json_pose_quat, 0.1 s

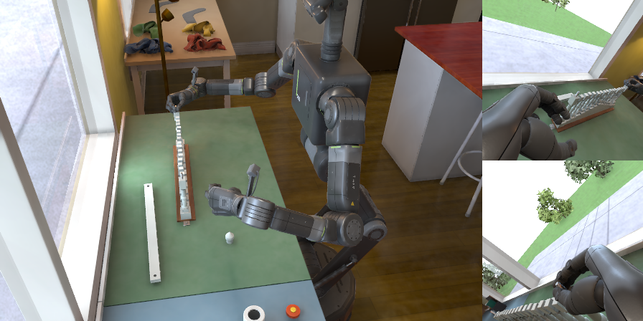R 495 -344 1001, 3 100 -7, 100 -3 4, 0, tips 17 44 123, 22 54 125, 7 54 125, -10 40 63, -21 39 57. L 370 294 1076, -22 -84 -50, -97 25 -1, 30, tips 15 -25 124, 23 -69 125, 6 -69 125, -10 -40 66, -21 -39 59. Base. Camera 475 1252 1893, -12 -80 -59, -99 16 0
{"right": {"position": [0.495, -0.344, 1.001], "rotation": [0.465, -0.516, -0.519, -0.499], "gripper": 0.000, "thumb": [0.017, 0.044, 0.123], "index": [0.022, 0.054, 0.125], "middle": [0.007, 0.054, 0.125], "ring": [-0.010, 0.040, 0.063], "little": [-0.021, 0.039, 0.057]}, "left": {"position": [0.370, 0.294, 1.076], "rotation": [0.393, 0.528, -0.688, 0.307], "gripper": 0.030, "thumb": [0.015, -0.025, 0.124], "index": [0.023, -0.069, 0.125], "middle": [0.006, -0.069, 0.125], "ring": [-0.010, -0.040, 0.066], "little": [-0.021, -0.039, 0.059]}, "base": [0.000, 0.000, 0.000]}

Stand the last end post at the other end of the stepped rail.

{"right": {"position": [0.493, -0.343, 0.980], "rotation": [0.467, -0.522, -0.517, -0.492], "thumb": [0.021, 0.077, 0.104], "index": [0.019, 0.036, 0.117], "middle": [0.005, 0.034, 0.114], "ring": [-0.010, 0.040, 0.060], "little": [-0.021, 0.039, 0.055]}, "left": {"gripper": 0.029, "thumb": [0.016, -0.025, 0.124], "middle": [0.005, -0.069, 0.126], "little": [-0.021, -0.039, 0.060]}}
